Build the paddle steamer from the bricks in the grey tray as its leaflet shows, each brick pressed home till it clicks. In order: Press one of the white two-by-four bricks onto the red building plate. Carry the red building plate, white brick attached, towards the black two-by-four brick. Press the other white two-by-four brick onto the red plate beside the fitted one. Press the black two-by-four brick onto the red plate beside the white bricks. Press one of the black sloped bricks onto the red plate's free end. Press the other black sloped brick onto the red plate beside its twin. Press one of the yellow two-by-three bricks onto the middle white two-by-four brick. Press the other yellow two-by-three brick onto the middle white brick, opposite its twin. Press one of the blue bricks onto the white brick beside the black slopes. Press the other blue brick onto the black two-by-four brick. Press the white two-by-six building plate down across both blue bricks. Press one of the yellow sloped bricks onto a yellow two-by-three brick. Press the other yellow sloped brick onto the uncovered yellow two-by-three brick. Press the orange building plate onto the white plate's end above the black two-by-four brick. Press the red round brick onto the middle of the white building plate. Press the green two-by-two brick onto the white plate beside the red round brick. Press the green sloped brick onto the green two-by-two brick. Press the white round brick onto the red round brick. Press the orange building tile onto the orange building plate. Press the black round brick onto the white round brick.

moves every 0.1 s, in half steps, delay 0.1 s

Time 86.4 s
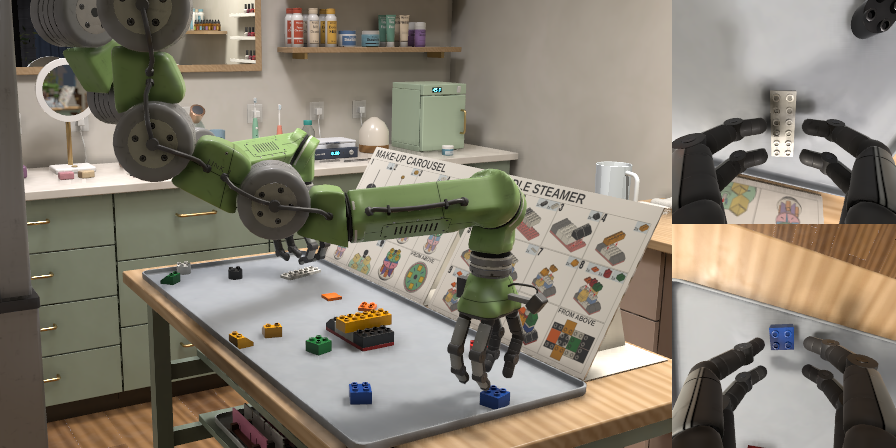C513 R554623538500600500431500427042t518471646i518530646m482529646r482471646e477557528 L479627708500600500429500571034t519525630i518475631m482475630r482525631e427557651

R500520500
R498514499
hold
hold
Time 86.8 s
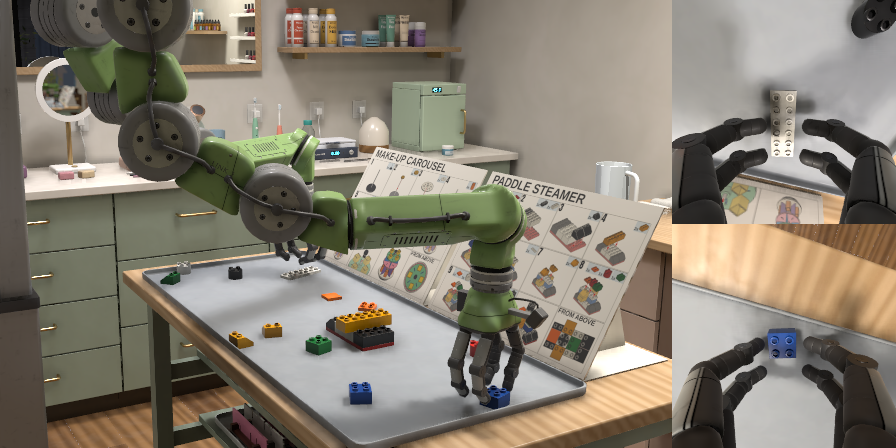C513 R554628538500600500431500427042t518471646i518530646m482529646r482471646e477558528 L479627708500600500429500571034t519525630i518475631m482475630r482525631e427557651

hold
hold
hold
R497502503500498500500t500502500i500498500m500497500r500502500
R495504507t500507500i500493500m500492500r500507500
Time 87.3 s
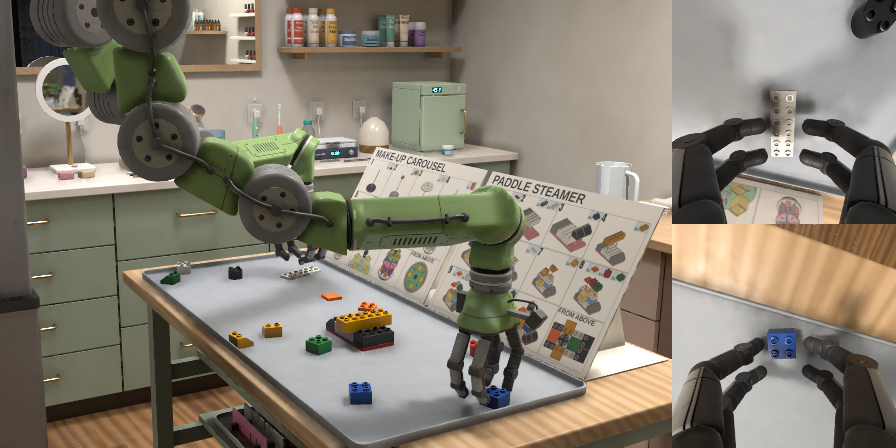C513 R554628539500600500432500427042t518472646i518529646m482529646r482471646e477558528 L479627708500600500429500571034t519525630i518475631m482475630r482525631e427557651

Rt500511500i500489500m500488500r500511500
Rt500510500i500489500m500490500r500511500
Rt500501500i500500501m500495500r500504500
Rt500498500i500502500m500497500r500504501
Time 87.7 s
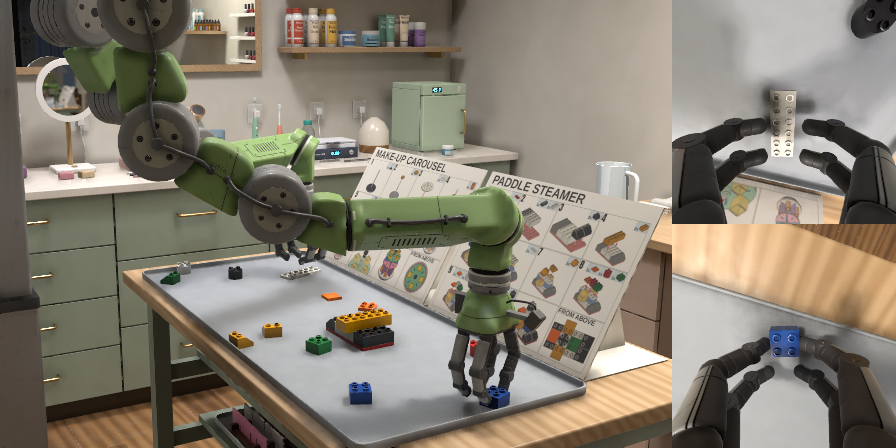C513 R554629540500600500432500427028t518479647i518523647m482518647r482482646e477558529 L479627708500600500429500571034t519525630i518475631m482475630r482525631e427557651

Rt500514495i500480493m500482493r500516494
Rt500528487i500461480m500466480r500534481
Rt500537479i500451468m500458469r500541469
Rt500533482i500454472m500471479r500530479
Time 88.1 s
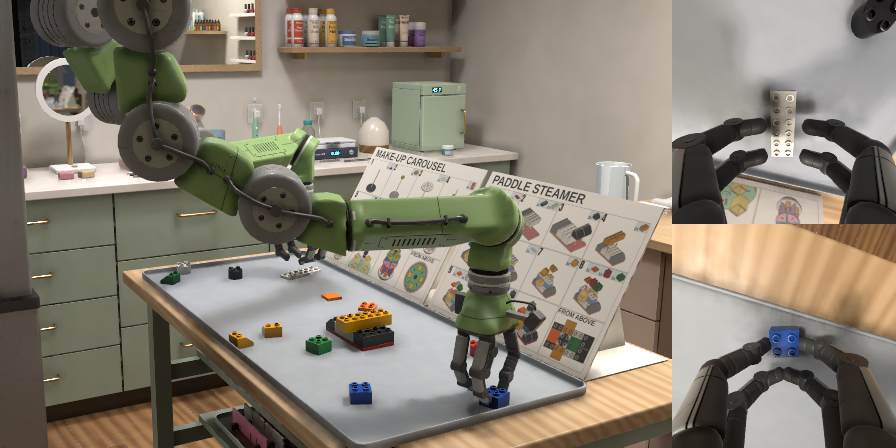C513 R554629539500600500432500427025t518481646i518522646m482504641r482495641e477559529 L479627708500600500429500571034t519525630i518475631m482475630r482525631e427557651

R498492499t500532484i500455474m500472482r500528482
R497486501t500531484i500456475m500474483r500527483
R489476513t500530485i500457476m500474484r500526484
R479466528500502500500t500529486i500458477m500475484r500525484
